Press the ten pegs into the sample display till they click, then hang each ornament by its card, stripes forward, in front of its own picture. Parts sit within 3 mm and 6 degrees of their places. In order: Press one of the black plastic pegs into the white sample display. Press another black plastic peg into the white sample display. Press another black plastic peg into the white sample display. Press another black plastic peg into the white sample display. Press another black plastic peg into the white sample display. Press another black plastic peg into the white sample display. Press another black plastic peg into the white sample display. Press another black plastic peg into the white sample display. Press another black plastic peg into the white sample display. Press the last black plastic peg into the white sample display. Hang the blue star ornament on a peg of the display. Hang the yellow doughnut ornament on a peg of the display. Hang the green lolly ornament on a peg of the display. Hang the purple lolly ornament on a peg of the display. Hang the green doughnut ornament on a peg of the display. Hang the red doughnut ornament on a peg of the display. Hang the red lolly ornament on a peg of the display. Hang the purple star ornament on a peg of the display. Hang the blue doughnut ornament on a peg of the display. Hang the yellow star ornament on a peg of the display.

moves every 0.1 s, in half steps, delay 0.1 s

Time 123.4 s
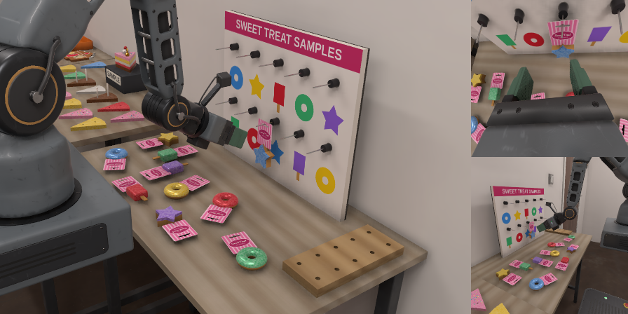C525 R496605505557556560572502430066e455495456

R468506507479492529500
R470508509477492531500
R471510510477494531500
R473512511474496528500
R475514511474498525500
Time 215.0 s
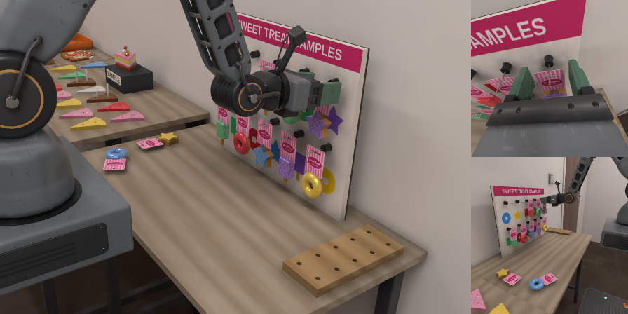C525 R541568479582511556557499418062e466488432

R480500486502500501500
R467500480502500504500
R454502477502500510504
R443506481506500518500
R437508492508500525500
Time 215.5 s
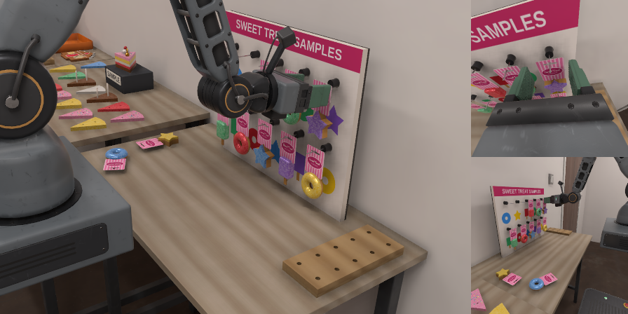C525 R533569474581514556557504418062e461484429

R437514505510500532500
R439516514512498533500
R441520524512498536500
R445520529511498537500
R445522532509500539500
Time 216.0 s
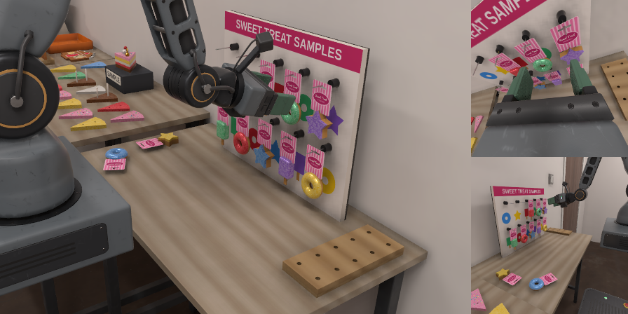C525 R517573477574532559552529420066e451479429

R446522531509500539500
R448522532509502539500
R449522530508504538500
R449522530508504538500
R450520529506506536500
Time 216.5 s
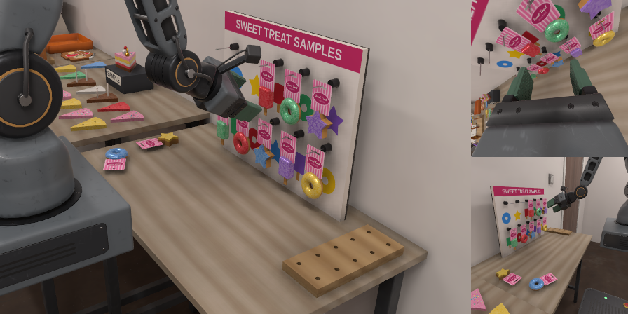C525 R502579486561550562536552422066e445477430

R450520529505508538500
R449522530502508538500
R450522529502510538500
R451522527501512537500
R451522527499512536500
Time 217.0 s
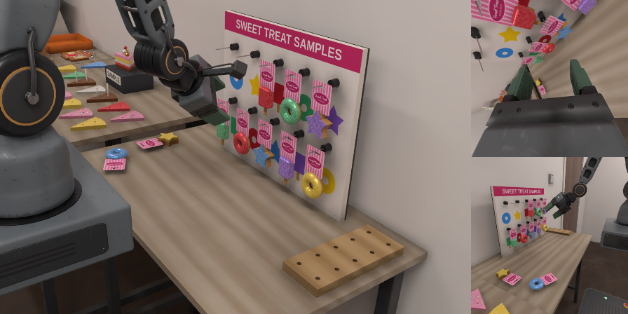C525 R489585494546566559509563423066e441477433

R451522527499514536500
R451520527496516536500
R451520525495516535500
R451520525495518535500
R451522525493520533500
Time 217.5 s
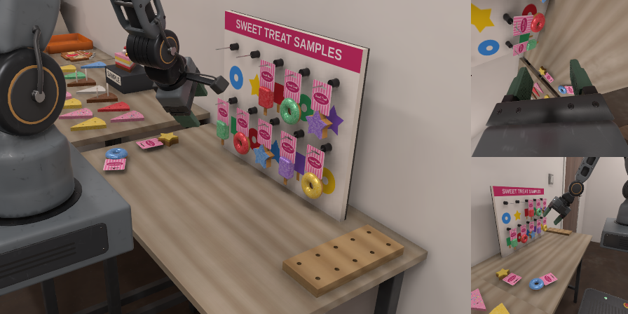C525 R476590501530580552478559422066e439478437

R451522525491522529500
R448522525490524528500
R447524524490524528500
R447522524488526527500
R446522525485526524500
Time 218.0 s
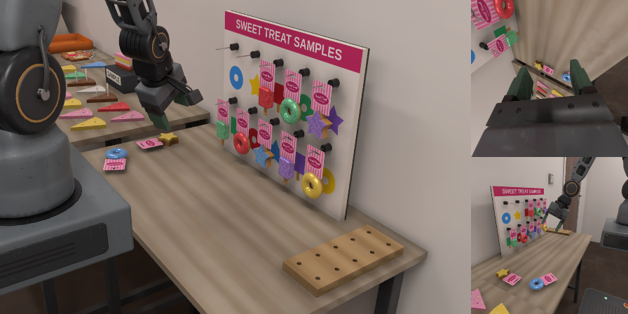C525 R463597507516590540447543427066e437481445

R446522525485528521500
R447526524486530520500
R445528522485532519500
R445528522483532517500
R445528522484532516500
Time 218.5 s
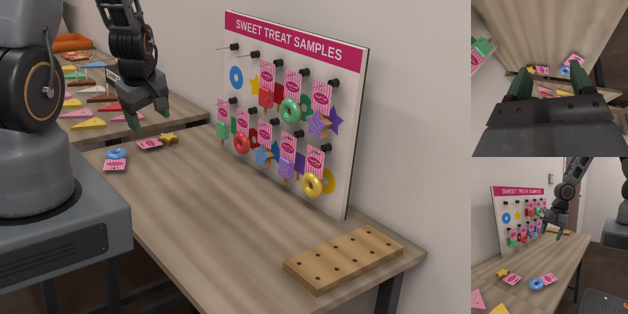C525 R449603514508597524423521440066e433487455

R444530521484532513500
R444534521484534510500
R444540521485534509500
R449542518486532507500
R457542514488530505500
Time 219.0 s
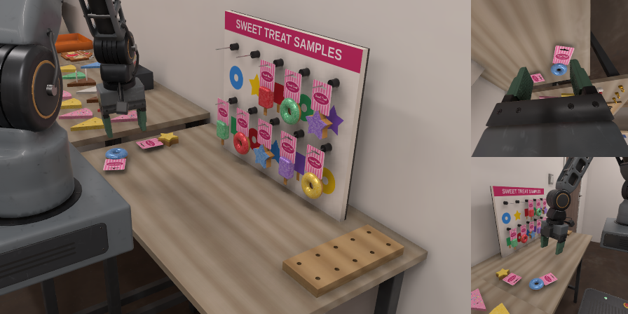C525 R434613520502600508407505465066e428496466

R465538510489526504500
R476532507492520504500
R486522504496512502500
R496510502499506502500
hold
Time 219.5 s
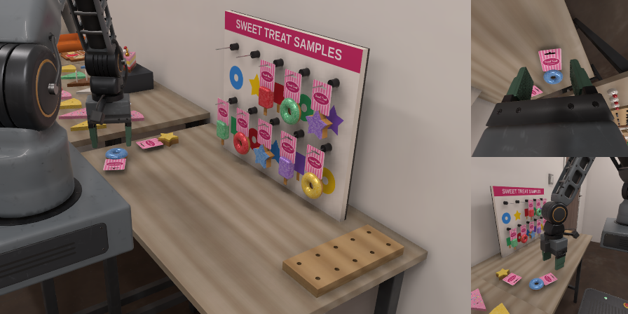C525 R427621522500600500402500483066e425503472

hold
hold
R500514503
R500530503
R499548504
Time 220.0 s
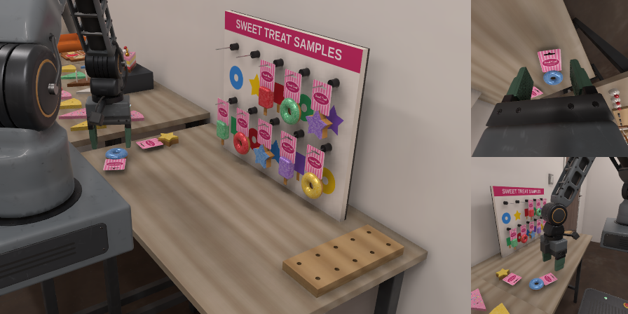C525 R427623522500600500401500483066e426505474

R499562504
R500562503
R502550501
R500530500
R500516500
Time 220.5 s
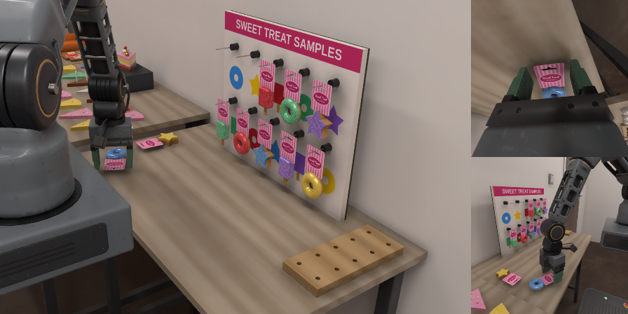C525 R427637523500600500401500483066e426515480

R500506500
hold
hold
R500500500500500500463
hold
hold
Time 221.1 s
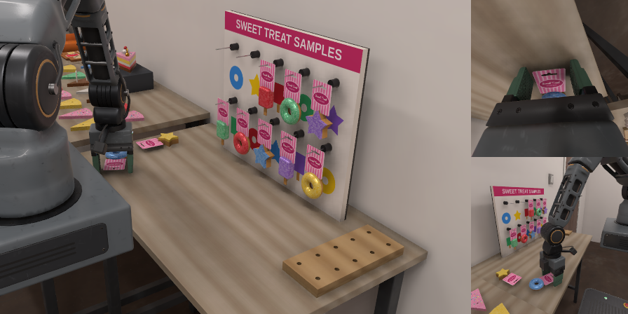C525 R427639523500600500401500483066e426516480

hold
hold
hold
hold
hold
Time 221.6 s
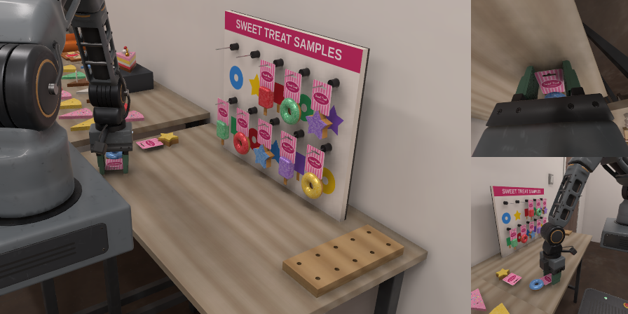C525 R427639523500600500401500483038e426516480

hold
hold
hold
R500492500
R500486500500498500500
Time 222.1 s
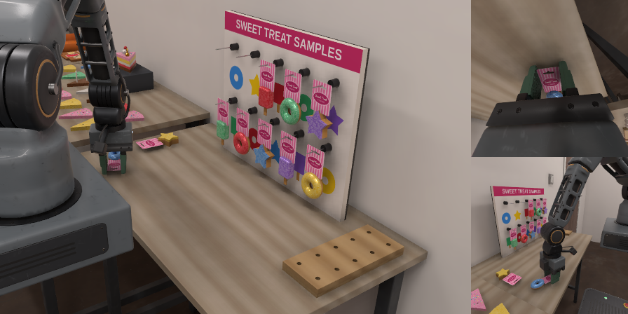C525 R427638523500600500401500483033e426515480

R502474501503494500500
R503466500507488501500
R506458502512482502500
R510454503514474501500
R513454506516470500500
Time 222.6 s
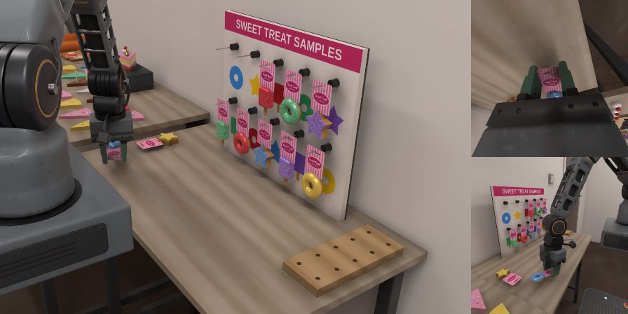C525 R428629524499600508405501470033e427507475

R515456507518468497500
R519458508519466495500
R522460508519466492500
R522460508520468488500
R522462508520470485500
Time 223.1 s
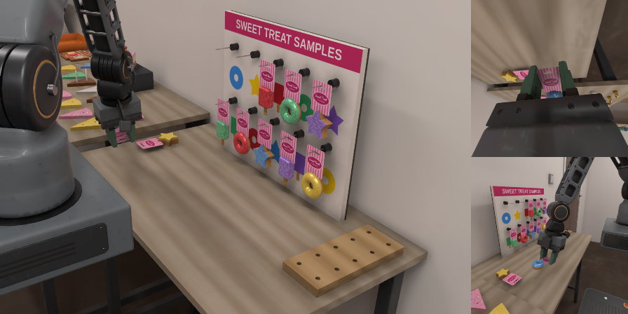C525 R434617526500597525419515443033e429498468

R525464508518470484500
R528466507518470484500
R526466509517470483500
R525468508518470481500
R525468508518472478500
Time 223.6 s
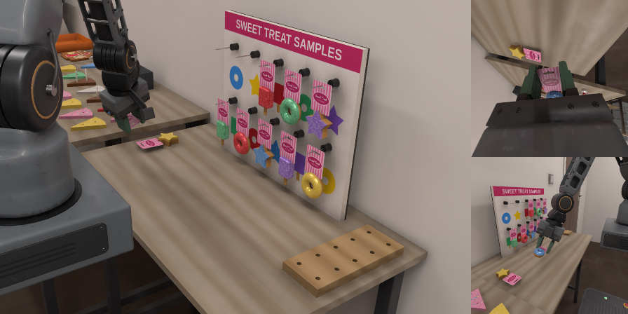C525 R440608528506591541441537428033e431492461

R526468509518472478500
R528470507515474476500
R526472509516476474500
R526472509516478472500
R525472508516478472500
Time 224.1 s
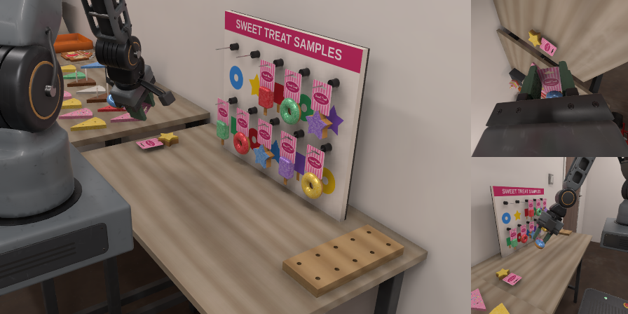C525 R447600530514581557470558424033e432488457

R526474506514480470500
R525472508514482470500
R525474508513484469500
R525474508512484466500
R526474509511486465500
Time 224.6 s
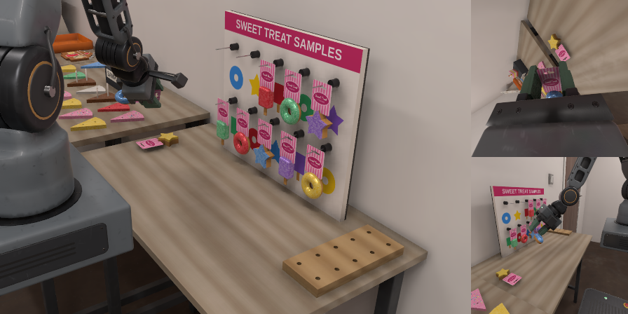C525 R454593532525568569502571430033e433486455

R525474508511490465500
R525476508509492464500
R525476508508492462500
R528474507506492461500
R528474507506494461500
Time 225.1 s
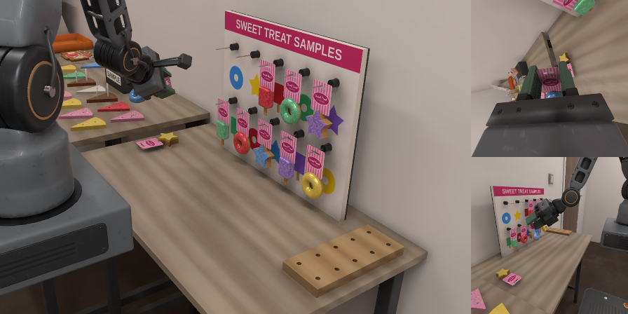C525 R461586534539551576532570436033e433487455

R528476507503498461500
R528476507501500462500
R528474507501500462500
R529474509501502462500
R529476509498504462500
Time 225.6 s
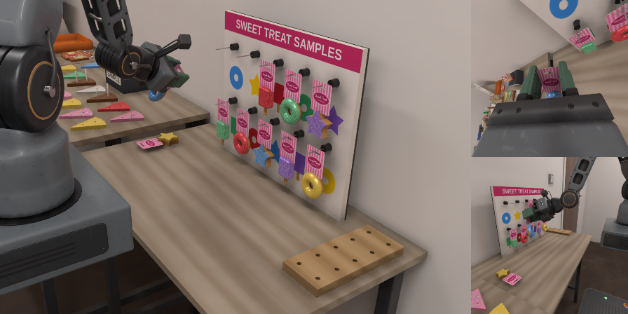C525 R468579536554534577555555437033e433488457

R531476507495506462500
R532476508495508462500
R532476508495510462500
R532478511494512464500
R532480511492512465500
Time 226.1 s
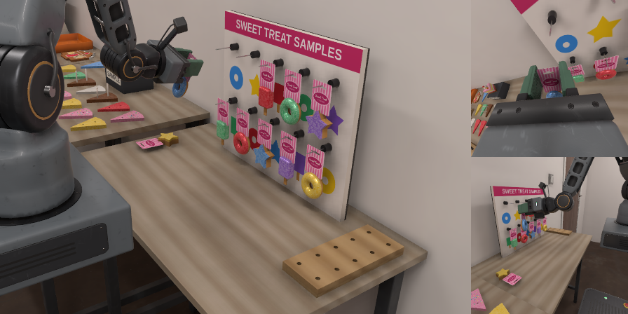C525 R477573538568517571565530430033e434491461

R535482514490514465500
R535482514488516467500
R531486513489516473500
R527490512491514477500
R521494509494510482500
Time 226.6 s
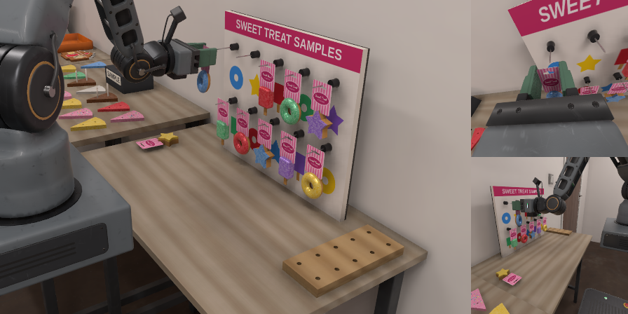C525 R485569541580503560560505420033e436497466

R513496506496508489500
R506498502497504495500
hold
hold
hold
R502502501501498498500
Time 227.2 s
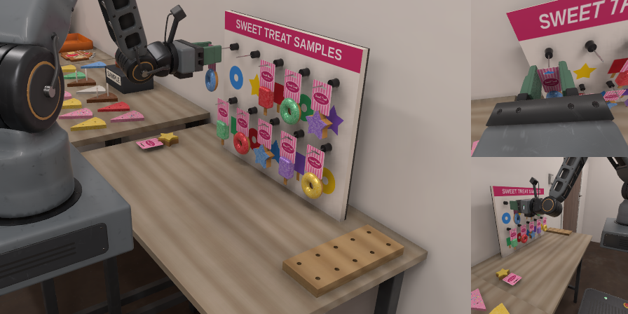C525 R487569542582500557557500418033e436498467

R505506504501498496500
R507506504
R509502505
R511498506
R511498509
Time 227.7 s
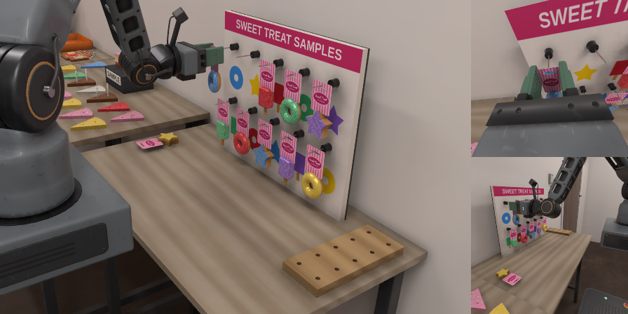C525 R489569543582498558558499418033e437500469

R512500510
R515500510
R515500510
R515500510
R511500509
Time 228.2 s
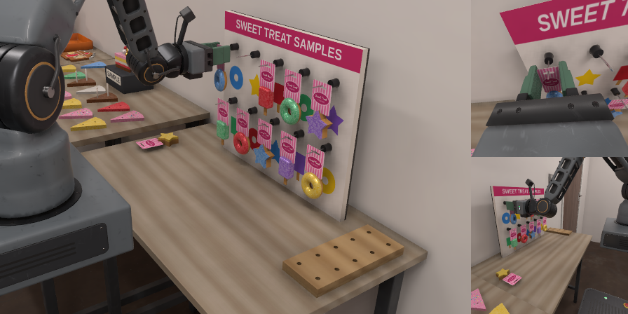C525 R493569546582498558558499418033e439502469

R508500506
R503500503
hold
hold
R500500500
R501502498500500500529
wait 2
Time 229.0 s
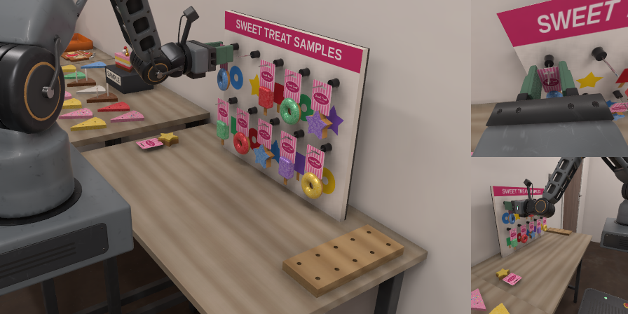C525 R494570547582498558558499418033e440502470

hold
hold
hold
R498500499
R491500495
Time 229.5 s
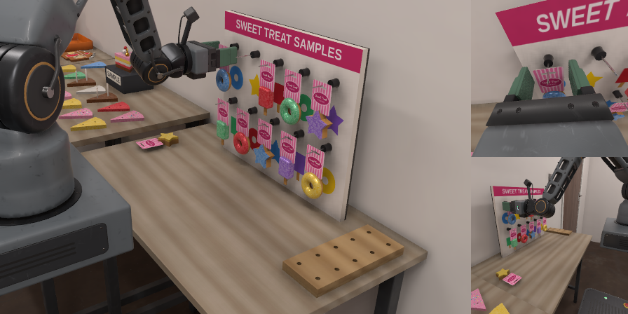C525 R494570547582498558558499418062e440502470

R482500488
R473500480496498499500
R465500476493496496504
R462502477485494496500
R463504479477490494500
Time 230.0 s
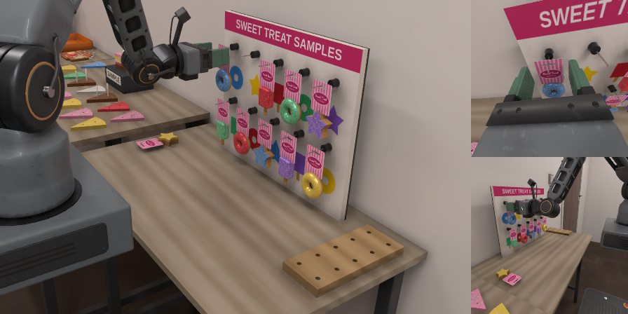C525 R487570542580500560559494420062e436498467

R467506486472486490500
R471508491469484490500
R474512497468482492500
R474512500469482490500
R473514501469480490500
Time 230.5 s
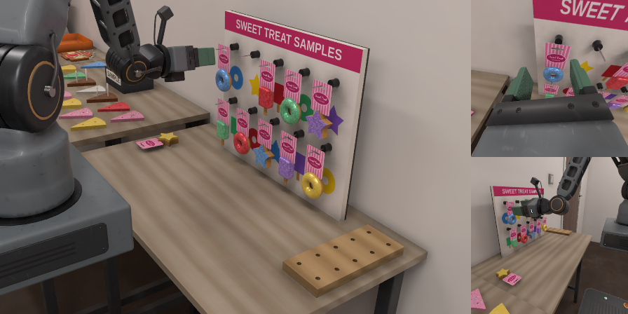C525 R479572540572511569568469434066e434494463

R472514503468480489500
R473516504469480490500
R474518507469478490500
R474518507468476492500
R474520507469476493500
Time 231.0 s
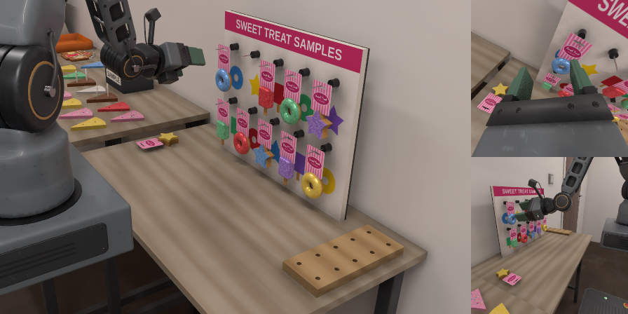C525 R472577541560526576574446460066e433491460

R475520508472476493500
R477520509472476493500
R477520509472476493500
R475520511472474493500
R475522511471474494500
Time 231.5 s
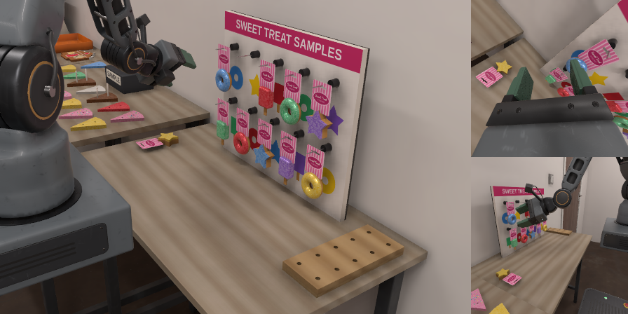C525 R465582543545543579575435493066e433490459

R477520509473474496500
R475522511473474496500
R475522511473474496500
R475524511471472494500
R477522509472472493500
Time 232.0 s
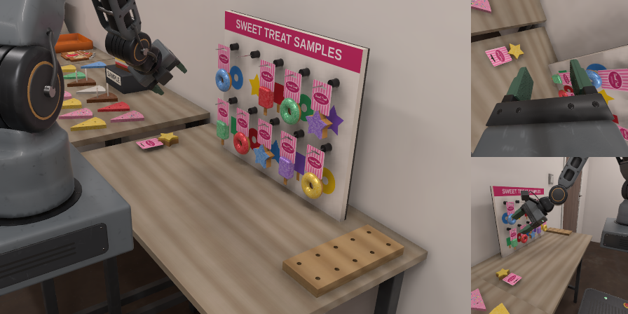C525 R458588547529561574570434528066e434490459

R478522511474472494500
R477522512475472495500
R478524511475472495500
R478524511475472492500
R480524512475470492500
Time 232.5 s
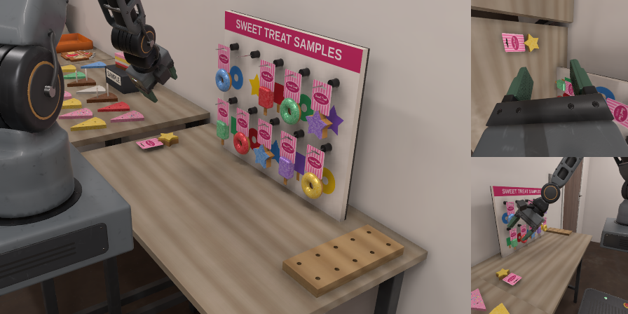C525 R453594549515576563555441559066e434493463

R477524512477470494500
R477524512478468495500
R478524511480468496500
R481524510480468496500
R481524510480468496500
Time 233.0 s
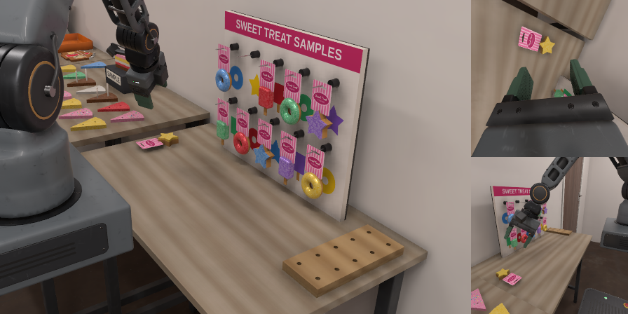C525 R447601552503588548531453583066e434499469

R482526509480466496500
R484526507480466496500
R484526507478468495500
R485526509479468493500
R486526507481466495500
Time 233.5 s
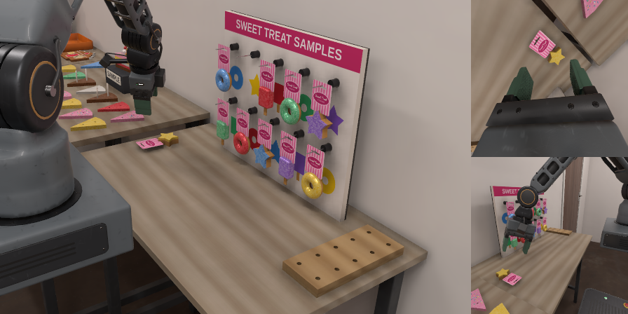C525 R442608555495595529501471596066e434508475

R489526504481466495500
R491528505482466493500
R491528505484466492500
R492528504485466490500
R496528502486466491500
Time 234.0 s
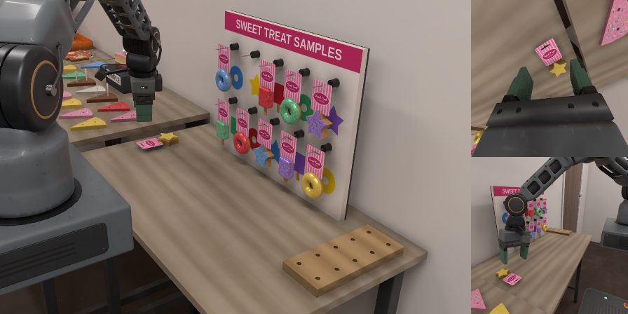C525 R440615556495599511469488594066e433519481

R497526500486468491500
R499522502489474494500
R499514502493482496500
R500510500495488496500
R501504498497492497500
